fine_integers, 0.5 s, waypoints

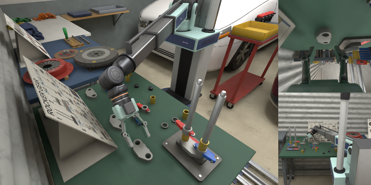R 834 494 819, 4 70 -71, -100 6 0, 56. Camera 1031 759 1264, -49 -63 -60, -78 62 -2
83379,49352,81885,-17002,18078,7035,5556

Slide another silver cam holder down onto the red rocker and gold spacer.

83417,49425,78070,-16975,18089,7003,5556
